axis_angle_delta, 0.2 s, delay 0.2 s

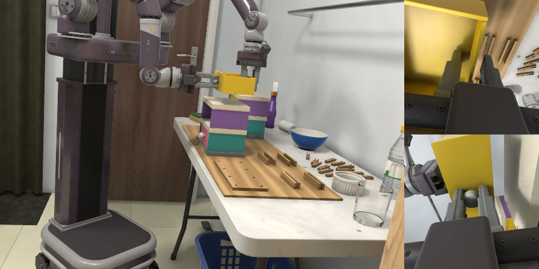R 477 97 994, 60 80 1, 1 0 -100, 21. L 554 191 984, 6 -4 -100, 61 79 1, 30. Base. Camera 1343 -950 1124, -63 74 -23, 74 67 11

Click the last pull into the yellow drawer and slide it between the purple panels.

right position: 0.0 0.0 0.0; rotation: 0.79 -0.61 -0.07 0.1; gripper: 0.1
left position: -0.7 0.5 2.9; rotation: -0.59 -0.80 -0.01 2.8
base: 0.0 0.0 0.0
